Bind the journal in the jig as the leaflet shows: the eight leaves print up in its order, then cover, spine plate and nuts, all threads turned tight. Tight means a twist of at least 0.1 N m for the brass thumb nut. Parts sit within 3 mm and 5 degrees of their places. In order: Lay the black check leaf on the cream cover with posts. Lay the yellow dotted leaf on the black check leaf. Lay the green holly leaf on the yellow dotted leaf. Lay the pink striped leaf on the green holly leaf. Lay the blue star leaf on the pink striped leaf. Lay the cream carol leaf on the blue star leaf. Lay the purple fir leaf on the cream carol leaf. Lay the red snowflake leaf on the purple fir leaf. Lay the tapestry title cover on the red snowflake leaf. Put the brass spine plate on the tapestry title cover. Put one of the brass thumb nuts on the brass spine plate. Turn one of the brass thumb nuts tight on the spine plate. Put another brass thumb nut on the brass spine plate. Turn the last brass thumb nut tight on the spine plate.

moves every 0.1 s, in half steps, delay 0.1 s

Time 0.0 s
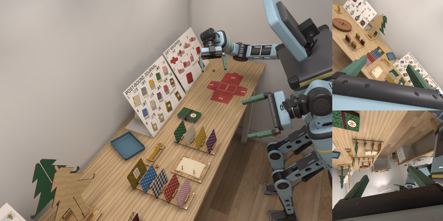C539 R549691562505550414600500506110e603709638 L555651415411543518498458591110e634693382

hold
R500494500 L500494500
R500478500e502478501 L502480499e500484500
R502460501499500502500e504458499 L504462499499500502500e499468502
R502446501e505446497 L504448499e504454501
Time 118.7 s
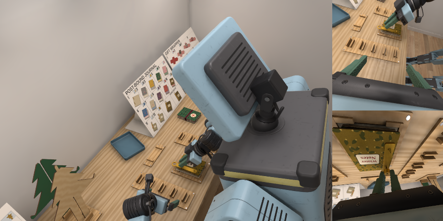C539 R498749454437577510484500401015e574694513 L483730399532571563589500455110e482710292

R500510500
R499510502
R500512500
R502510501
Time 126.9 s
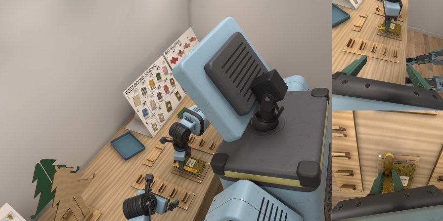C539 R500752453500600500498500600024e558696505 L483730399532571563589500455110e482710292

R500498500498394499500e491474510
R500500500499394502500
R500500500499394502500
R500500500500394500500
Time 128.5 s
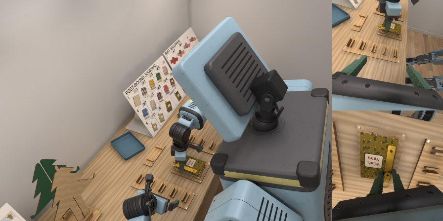C539 R500752453500600500511500401024e551678508 L483730399532571563589500455110e482710292

R500500500500484500500
R500500500500564500500
R500500500500602500500
R500500500500608500500
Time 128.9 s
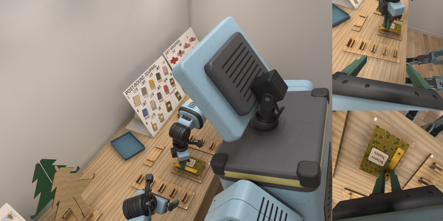C539 R500752453500600500505500400015e551679508 L483730399532571563589500455110e482710292

R500500500500610500500
R500500500501610498500e504514499
R500500500502610499500
R500500500502610499500
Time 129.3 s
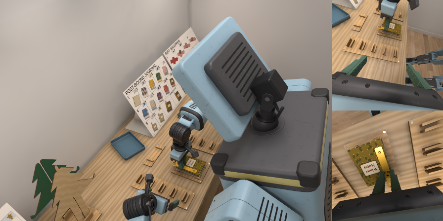C539 R500752453500600500430500429015e553683508 L483730399532571563589500455110e482710292

R500500500500610500500
R500500500500610500500
R500500500501608498500e505516495
R500500500501608498500
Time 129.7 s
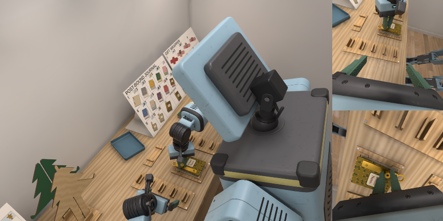C539 R500752453499600500400499504015e555688507 L483730399532571563589500455110e482710292

R500500500501610498500
R500500500501610498500
R500500500501610498500
R500500500501610498500e506518493
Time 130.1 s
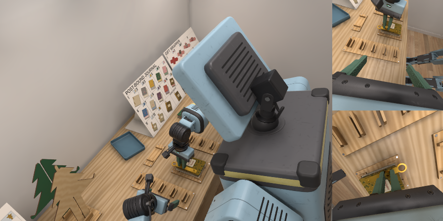C539 R500752453500600500435500576015e557693506 L483730399532571563589500455110e482710292

R500500500501610498500
R500500500501608498500
R500500500500608500500
R500500500500610500500
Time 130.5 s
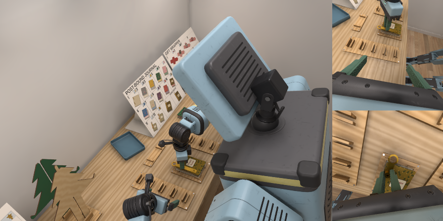C539 R500752453500600500513500599015e559698504 L483730399532571563589500455110e482710292

R500500500501608498500e505522491
R500500500501610498500
R500500500500610500500
R500500500500608500500
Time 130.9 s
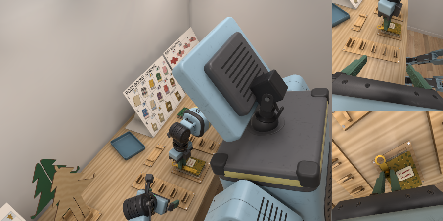C539 R500752453500600500582500558015e560704501 L483730399532571563589500455110e482710292

R500500500500608500500e509524484
R498500499500610500500
R498500499500610500500
R498500499500602500500
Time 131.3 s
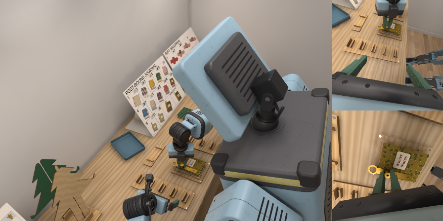C539 R500752453500600500598500479015e563710497 L483730399532571563589500455110e482710292

R498500499500562500500e503514490
hold
hold
R498500499499500502500
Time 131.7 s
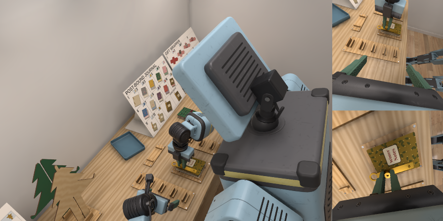C539 R500752453500600500583500444015e563712496 L483730399532571563589500455110e482710292

hold
hold
R498498499500500500510
R498500499500500500509
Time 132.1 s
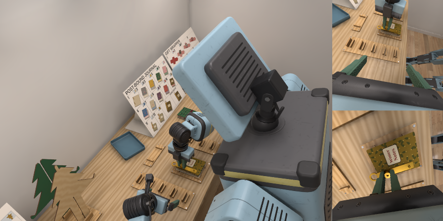C539 R500752453500600500582500443015e563712496 L483730399532571563589500455110e482710292

R500500500
hold
R502500501500492500500
R500500500500452500500
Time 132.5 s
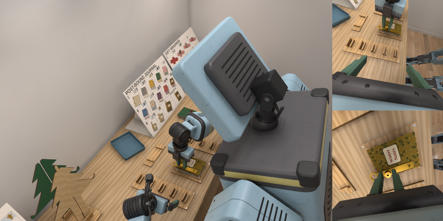C539 R500752453500600500583500444024e563712496 L483730399532571563589500455110e482710292

R500500500500412500500
R500500500500396500500
R501500498498392499500e490468522
R500500500498390499500
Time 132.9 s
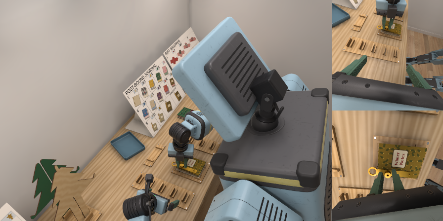C539 R500752453500600501600500505024e561706500 L483730399532571563589500455110e482710292

R500500500498390499500
R500500500498392499500
R500500500498392501500e492470514
R502500501499392502500
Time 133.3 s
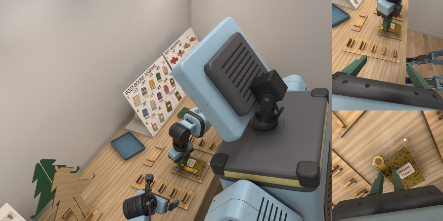C539 R500752453500600500564500577024e559700503 L483730399532571563589500455110e482710292

R502500501500392500500
R500500500500390500500
R498500499500390500500
R500500500498390499500e489472509
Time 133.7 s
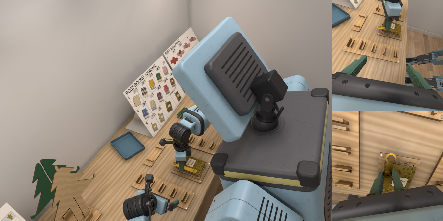C539 R500752453500600500486500599024e557695505 L483730399532571563589500455110e482710292

R500500500498390499500
R499498502500392500500
R500500500500392500500
R500500500498390501500
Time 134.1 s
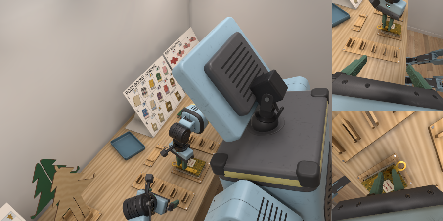C539 R500752453500600500418500557024e555690507 L483730399532571563589500455110e482710292

R500500500498390501500e492474506
R502498501500390500500
R500500500500392500500
R501500498498392499500
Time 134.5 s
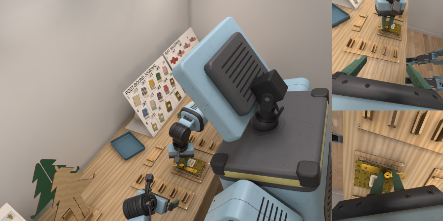C539 R500752453500600500403500477024e553685508 L483730399532571563589500455110e482710292

R500500500498390501500
R500500500499390502500e491476504
R500500500499392502500
R500498500500390500500
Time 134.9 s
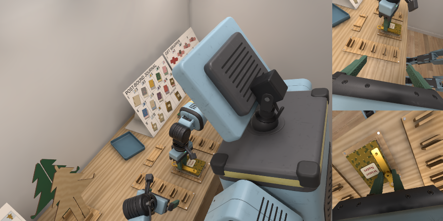C539 R500752453500600500451500413024e552681508 L483730399532571563589500455110e482710292

R500500500500390500500
R500500500498392499500
R500500500498408499476e494480500
R500500500500482500500
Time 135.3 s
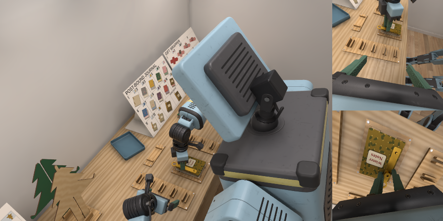C539 R500752453500600500529500404024e550677508 L483730399532571563589500455110e482710292

R500500500500564500500
R500500500500602500500
R500500500502610501500
R500500500502610501500
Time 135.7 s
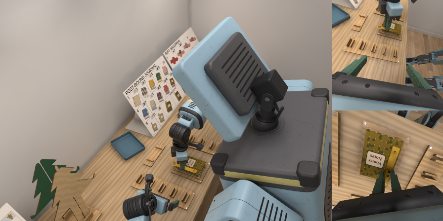C539 R500752453500600500485500401016e552680508 L483730399532571563589500455110e482710292

R499500502500610500500e506514500
R499500502501608498500
R499500502502608499500
R500500500502610499500
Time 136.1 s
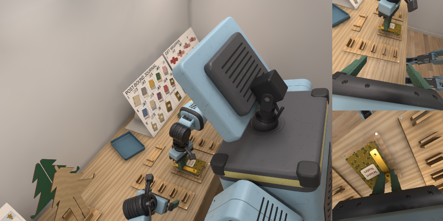C539 R500752453500600499417500444016e553684508 L483730399532571563589500455110e482710292

R500500500502610499500
R499500502501608498500
R499500502501610498500e507516496
R500500500502610499500
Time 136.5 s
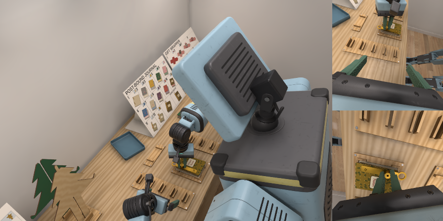C539 R500752453500600500403500524016e555689507 L483730399532571563589500455110e482710292

R502500501502610499500
R502500501500608500500
R502500501500608500500e507518496
R500500500501610498500
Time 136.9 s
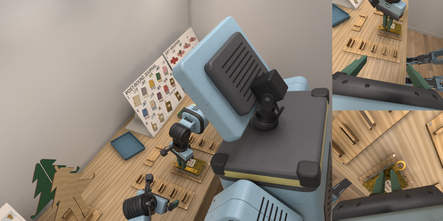C539 R500752453499600500452500588016e557694506 L483730399532571563589500455110e482710292

R500500500501610498500
R500500500500610500500
R500500500500608500500
R500500500500608500500e508522492
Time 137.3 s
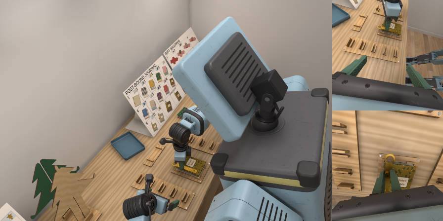C539 R500753453500600500533500594016e559700503 L483730399532571563589500455110e482710292

R501498498500610500500
R501498498500610500500
R500500500500608500500
R500500500502608499500e507524483
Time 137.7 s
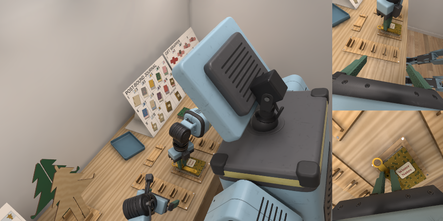C539 R500753453500600500592500539016e561706501 L483730399532571563589500455110e482710292

R498498499502608499500
R498498499500608500500
R500500500500602500500
R500500500500564500500e503516490
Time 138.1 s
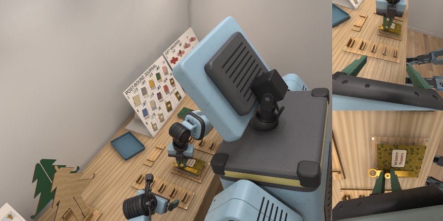C539 R500753453500600500592500460016e563712496 L483730399532571563589500455110e482710292

hold
hold
hold
R498500499500500500510
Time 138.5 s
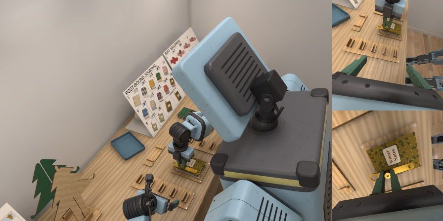C539 R500753453500600500583500444016e563712496 L483730399532571563589500455110e482710292

R498500499500500500509
hold
hold
R502500501500492500500
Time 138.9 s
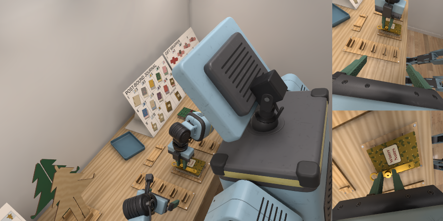C539 R500753453500600500583500444025e563712496 L483730399532571563589500455110e482710292

R502500501500454500500
R500500500500412500500
R500500500500396500500
R500500500500392500500e490466520
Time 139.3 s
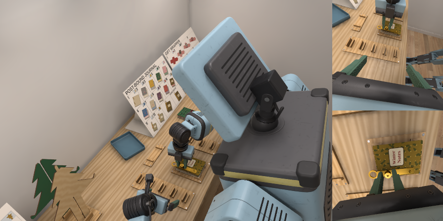C539 R500753453500600500599500485025e562708499 L483730399532571563589500455110e482710292

R500500500498390499500
R500500500498390499500
R502502499498390499500
R500500500499392502500e491470516
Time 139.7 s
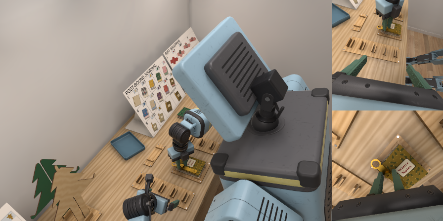C539 R500753453500600500578500563025e560702502 L483730399532571563589500455110e482710292

R500498500499392502500
R500498500500390500500
R500500500498390499500
R500500500498392499500
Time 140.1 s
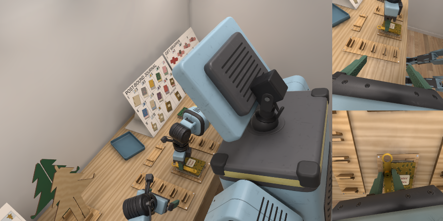C539 R500753453500600500506500600025e558696505 L483730399532571563589500455110e482710292

R502500501500392500500e489472509
R500500500500390500500
R500500500500392500500
R500500500498392499500
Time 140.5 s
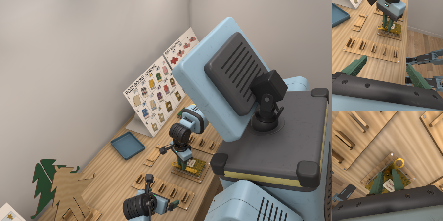C539 R500753453500600500431500572025e555691506 L483730399532571563589500455110e482710292

R500500500498390499500
R500500500499392502500e492474506
R500500500499390502500
R499498502500392500500
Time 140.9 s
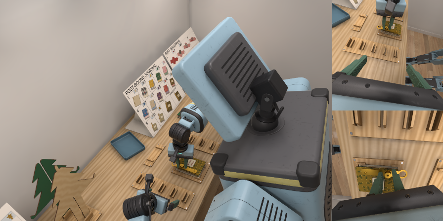C539 R500753453500600500400500498025e554686507 L483730399532571563589500455110e482710292

R500500500498392499500
R500500500498392499500
R500500500499390502500e491476502
R500500500499390502500
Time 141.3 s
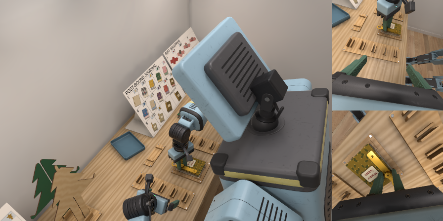C539 R500753453500600500434500425025e552681508 L483730399532571563589500455110e482710292

R500500500498390499500
R502500501498390499500
R500500500499390502500
R500500500499406502476
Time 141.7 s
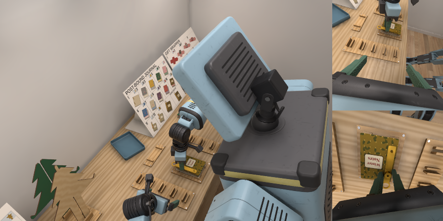C539 R500753453500600500511500401025e551678508 L483730399532571563589500455110e482710292

R500500500500484500500e496492501
R500500500501566498500
R500500500501602498500
R500500500500608500500
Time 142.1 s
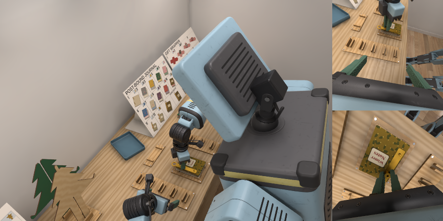C539 R500753453500600500505500400016e551679508 L483730399532571563589500455110e482710292

R500500500502608501500
R500500500502610499500
R498500499501610498500e505514497
R499500502500608500500
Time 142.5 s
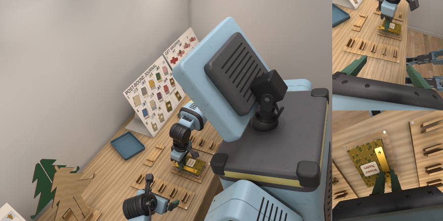C539 R500753453500600500430500429016e553683508 L483730399532571563589500455110e482710292

R499500502500608500500
R499500502502608499500
R499500502502610499500
R500500500501610498500e505516497
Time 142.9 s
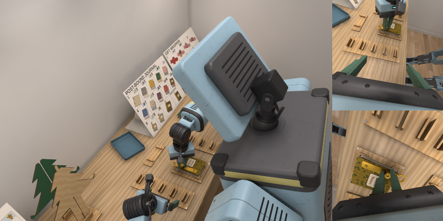C539 R500753453500600500400500504016e555688507 L483730399532571563589500455110e482710292

R502500501501608498500
R502500501501608498500
R502500501501610498500
R502500501501610498500
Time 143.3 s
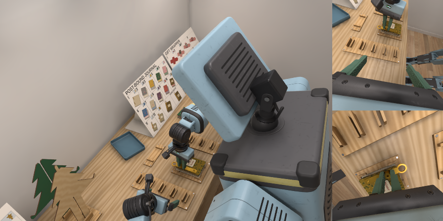C539 R500753453499600500435500576016e556693506 L483730399532571563589500455110e482710292

R502500501501608498500e506520493
R502500501501608498500
R502500501501610498500
R502498499500608500500
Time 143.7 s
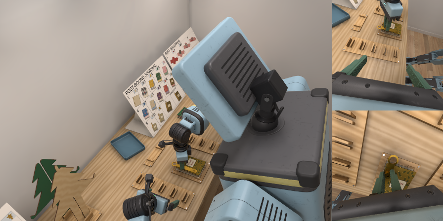C539 R500753453500600500512500599016e558698504 L483730399532571563589500455110e482710292

R501498498500610500500e509522490
R501500498501610498500
R501500498501608498500
R501500498500610500500
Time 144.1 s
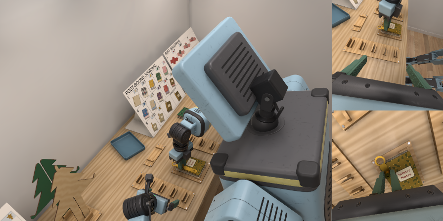C539 R500753453500600500582500558016e560703501 L483730399532571563589500455110e482710292

R500498500500610500500e508526486
R500498500500608500500
R498498499500610500500
R501500498500602500500e508526479
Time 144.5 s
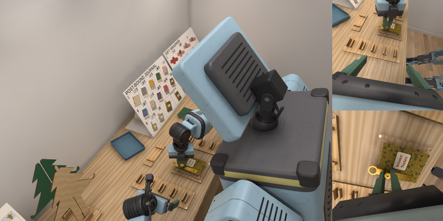C539 R500753453500600500598500479016e563710498 L483730399532571563589500455110e482710292

R499500498500564500500
hold
hold
hold
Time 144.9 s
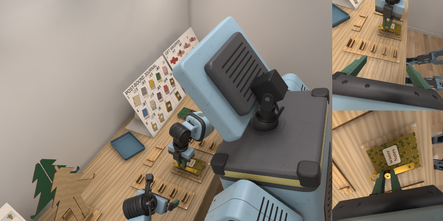C539 R500753453500600500582500443016e563712496 L483730399532571563589500455110e482710292

R498498499500500500510
R498498499500500500508
R500500500
hold
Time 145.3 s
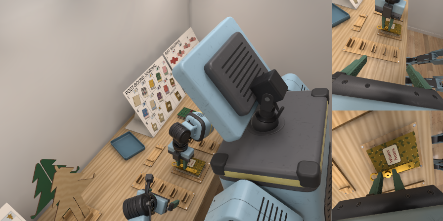C539 R500753453500600500582500443024e563712496 L483730399532571563589500455110e482710292

R502502501500476500500
R500500500500436500500
R500500500500408500500
R500500500498400499500e492468523
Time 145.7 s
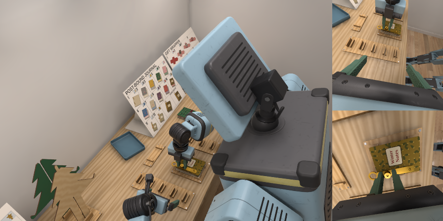C539 R500753453500600500596500472024e562709498 L483730399532571563589500455110e482710292

R500500500498400499500
R500500500498400499500
R500500500498398499500
R500498500499398502500
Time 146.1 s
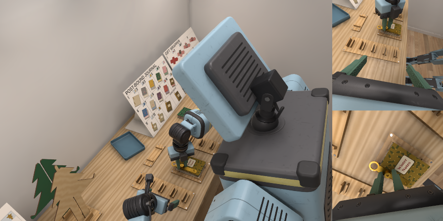C539 R500753453500600500589500546024e560703502 L483730399532571563589500455110e482710292

R502500501499400502500e492472514
R500500500498400499500
R500500500498400499500
R500500500500400500500
